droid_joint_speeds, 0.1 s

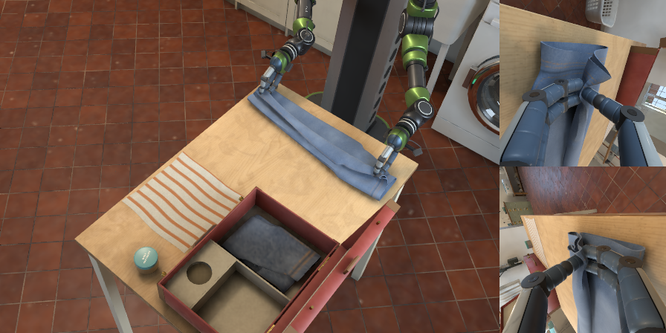R joints -31 -20 97 -109 -37 -67, 498 -115 35, 77 -5 -63, -63 4 -78, 0, tips 0 -6 142, 12 7 144, -12 7 144. L joints 31 -8 87 106 -36 71, 570 369 36, 77 -5 -64, 63 -4 77, 0, tips 0 7 142, 12 -8 145, -12 -8 145. Torso joints 657. Base. Camera 1653 581 1323, -52 -33 -79, -58 81 5

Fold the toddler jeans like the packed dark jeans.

[0.00, 0.01, 0.00, 0.01, 0.00, -0.01, 1.00, 0.000, 0.000, 0.000, 0.000, 0.000, 0.000, 0.000, 0.000, 0.000, 0.00, 0.00, 0.00, 0.00, 0.00, 0.00, 1.00, 0.000, -0.012, -0.004, 0.000, 0.000, 0.000, 0.000, 0.000, 0.000, 0.000, 0.000, 0.000, 0.00]
